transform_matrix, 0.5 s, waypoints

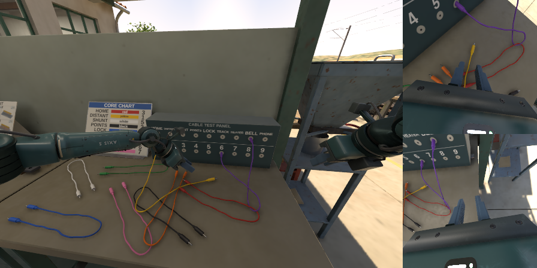R 480 -285 226, 58 9 -81, 17 -99 1, 26. L 566 111 103, 32 -56 -77, -87 -50 1, 26. Base. Camera 121 11 466, 90 11 -43, 12 -99 0
right matrix: 0.794 0.169 0.584 0.480 0.141 -0.986 0.092 -0.285 0.591 0.009 -0.806 0.226; gripper: 0.026
left matrix: 0.388 -0.866 0.315 0.566 -0.664 -0.500 -0.557 0.111 0.640 0.007 -0.769 0.103; gripper: 0.026
base: 0.000 0.000 0.000

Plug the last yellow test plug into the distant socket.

right matrix: 0.794 0.169 0.584 0.480 0.142 -0.986 0.093 -0.285 0.592 0.009 -0.806 0.226
left matrix: 0.340 -0.897 0.282 0.601 -0.687 -0.442 -0.576 0.033 0.642 0.002 -0.767 0.018
